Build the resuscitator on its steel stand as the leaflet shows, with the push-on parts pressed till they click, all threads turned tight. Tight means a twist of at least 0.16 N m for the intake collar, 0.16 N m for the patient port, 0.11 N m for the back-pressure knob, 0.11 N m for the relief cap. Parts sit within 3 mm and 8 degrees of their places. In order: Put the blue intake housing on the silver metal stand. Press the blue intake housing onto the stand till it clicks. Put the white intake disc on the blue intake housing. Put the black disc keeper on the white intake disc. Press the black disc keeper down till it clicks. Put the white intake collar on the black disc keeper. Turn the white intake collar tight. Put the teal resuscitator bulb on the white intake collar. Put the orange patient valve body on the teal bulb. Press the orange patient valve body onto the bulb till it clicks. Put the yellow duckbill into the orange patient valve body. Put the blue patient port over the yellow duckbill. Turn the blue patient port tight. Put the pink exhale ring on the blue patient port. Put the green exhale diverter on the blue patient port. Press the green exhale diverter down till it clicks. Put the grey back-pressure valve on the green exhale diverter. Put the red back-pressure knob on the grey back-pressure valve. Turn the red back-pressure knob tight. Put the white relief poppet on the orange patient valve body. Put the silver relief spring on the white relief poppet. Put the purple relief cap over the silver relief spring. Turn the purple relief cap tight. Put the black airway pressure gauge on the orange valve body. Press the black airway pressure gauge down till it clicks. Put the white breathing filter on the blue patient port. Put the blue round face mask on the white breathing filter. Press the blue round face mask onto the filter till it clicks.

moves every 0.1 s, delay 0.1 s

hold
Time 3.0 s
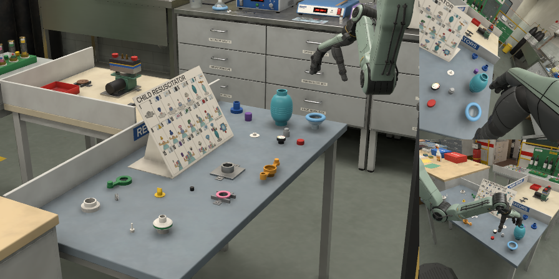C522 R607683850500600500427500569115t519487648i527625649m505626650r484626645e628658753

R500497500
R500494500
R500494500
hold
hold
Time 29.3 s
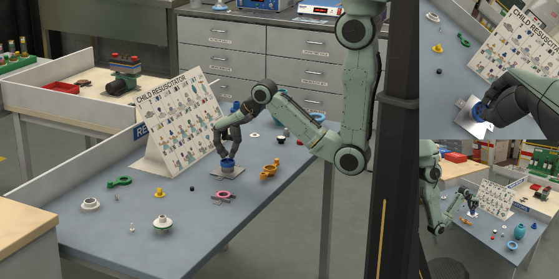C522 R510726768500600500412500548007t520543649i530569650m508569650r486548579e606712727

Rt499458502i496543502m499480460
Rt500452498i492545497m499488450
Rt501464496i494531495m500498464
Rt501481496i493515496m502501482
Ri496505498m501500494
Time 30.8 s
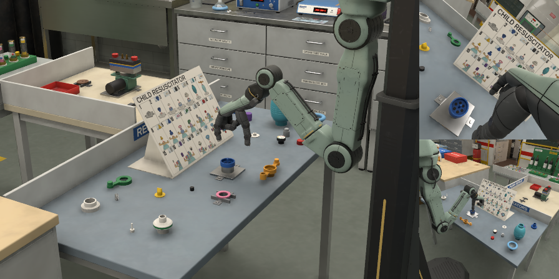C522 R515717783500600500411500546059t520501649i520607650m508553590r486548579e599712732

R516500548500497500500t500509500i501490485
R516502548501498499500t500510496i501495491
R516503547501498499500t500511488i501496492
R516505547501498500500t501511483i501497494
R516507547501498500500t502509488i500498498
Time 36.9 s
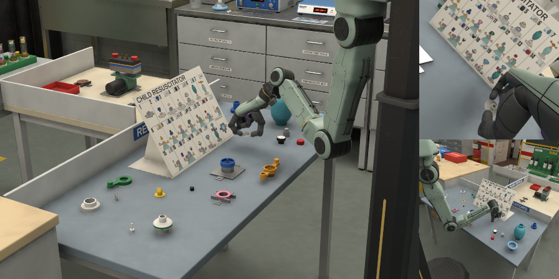C522 R528734822500600501404500529016t522532628i523581630m508553578r486550570e594710747

R482491450499494501500
R482492450499494501500
R482492450499494500500
R482492450499494500500
R483494451499495500500
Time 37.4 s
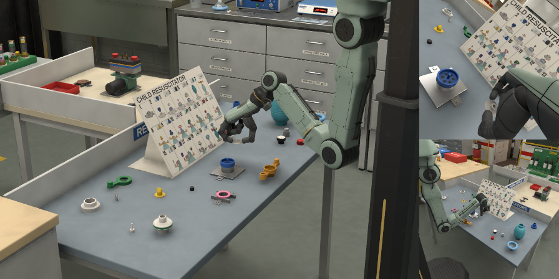C522 R519729794500600501402500518016t522532628i523581630m508553578r486550570e598712735

R483495452499495501500
R485498457499496501500t500501500i501495498m500501499r500501499
R487502465
R492509479499499500500
R497514492
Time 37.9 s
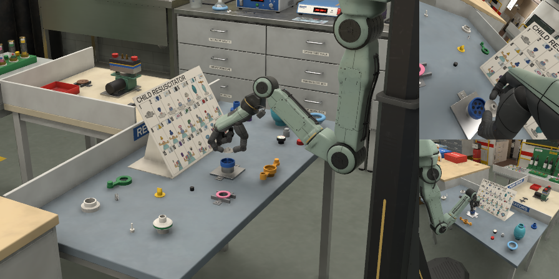C522 R510727770500600501401500511016t522531629i523580630m508554578r486551569e602712729

R499510499
hold
hold
R501501498501500503500
R501502497501500505500
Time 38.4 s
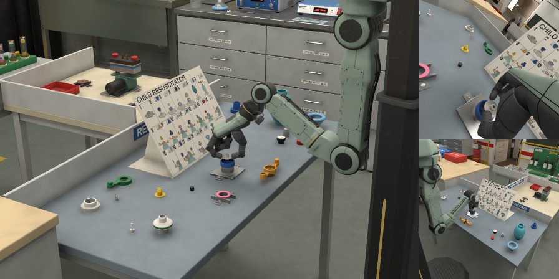C522 R509731768500600500401500511017t523531629i523580630m508554578r486551569e604712728

hold
R500501500
R499502500
R500503500
R500503500
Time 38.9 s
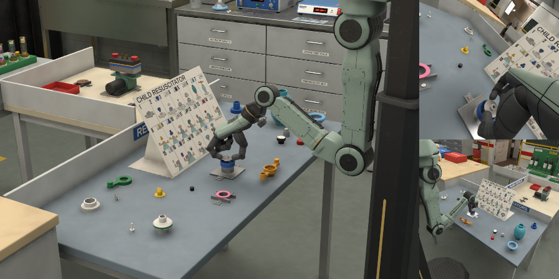C522 R509732767496600501401496511017t523531629i523580630m508554578r486551569e607712726

R500504500
R500504500
R500504501
Rt499504498
Rt499504499
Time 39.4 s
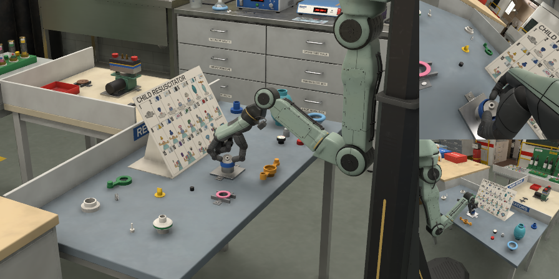C522 R509734767496600501401496510016t523531629i523580630m508554578r486551569e608712725

hold
hold
Rt499502499i500498499
Rt500500499i500499500
Rt500499500i500501500
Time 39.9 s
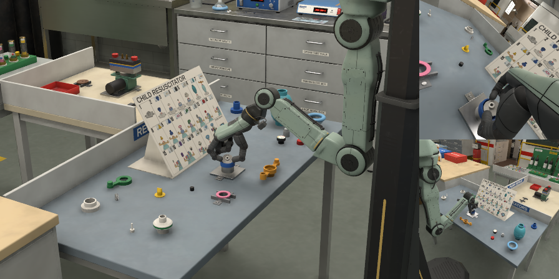C522 R509734767496600501401496511016t523531629i523580630m508554578r486551569e608712725

R499501500
Rt500498501i500502500
Rt500498500i500502500
R500501500t500494500i499505500m500500501r500500501
Rt499491500i499507500m500499506r500498505
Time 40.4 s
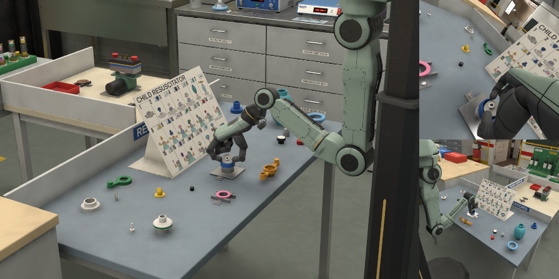C522 R509734767496600501401496511018t523530628i523582630m508554578r486551569e608712725

Rt499491501m500500507r500498507
Rt499493501m500500507r500498508
Rm500499506
Rt500501500m500499505r500500503
Rt500503500r500500502
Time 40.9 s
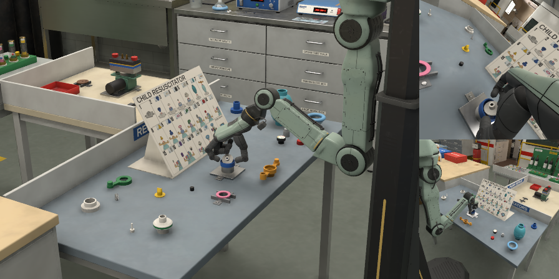C522 R509734767496600501401496510032t522520629i522589630m508553586r486549578e608712725

hold
Rt500502500
R500497500
R500491500
R501487501
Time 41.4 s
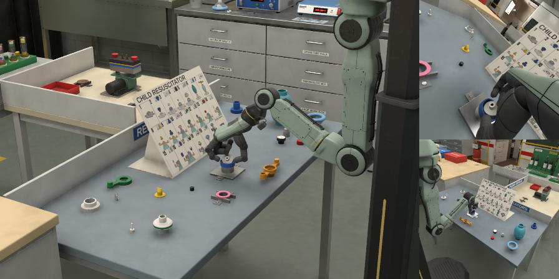C522 R509734767496600501401496511028t522523629i522589630m508553589r486549580e608712725

R504487502
R510490504
R517494508
R519498509
R517502508
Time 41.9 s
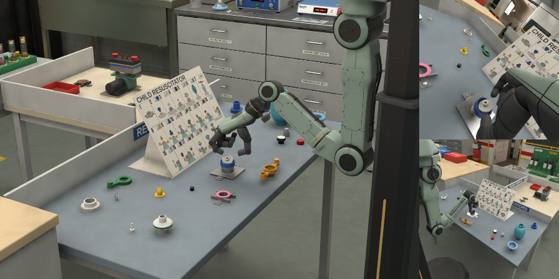C522 R513728769496600501401495511028t522523629i522589630m508553589r486549580e608712725

R511503505
hold
hold
hold
R500502501
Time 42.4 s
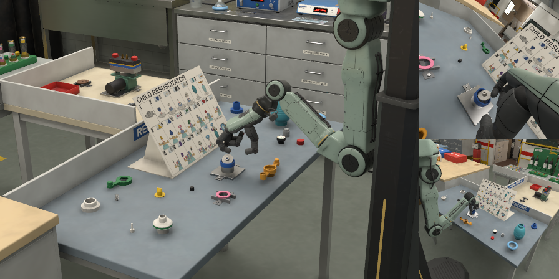C522 R518728772496600501401496510028t522523629i522589630m508553589r486549580e609712723

R501504502
R501505502
R500504502
R500504502
R500504502
